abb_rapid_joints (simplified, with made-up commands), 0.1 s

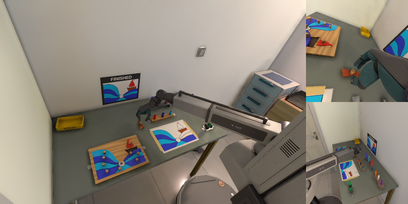R joints -44 81 202 36 -60 -44, 489 593 62, -24 5 -97, 17 98 1, 30, tips 15 25 122, 23 70 123, 6 70 123, -9 31 79, -18 32 71. Torso joints 640. Base. Camera -262 767 851, 75 -23 -62, -18 -97 14
MoveAbsJ [-44.2,80.9,201.8,36.3,-60.3,-43.7], v10, fine, tool0;
g_MoveTo 30.3;
Set_thumb [14.7,24.9,121.5];
Set_index [23.2,70.3,123.0];
Set_middle [6.4,70.1,122.6];
Set_ring [-8.7,31.3,78.6];
Set_little [-18.2,32.1,70.6];
Set_torso [639.6];
Set_base [0.0,0.0,0.0];

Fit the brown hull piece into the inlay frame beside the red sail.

MoveAbsJ [-44.2,80.8,201.3,36.1,-60.1,-43.7], v20, fine, tool0;
g_MoveTo 30.4;
Set_thumb [14.8,24.7,121.5];
Set_index [23.2,70.8,123.0];
Set_middle [6.3,70.0,122.6];
Set_ring [-8.7,31.4,77.5];
Set_little [-18.0,32.3,70.1];
Set_base [0.1,-0.1,0.0];
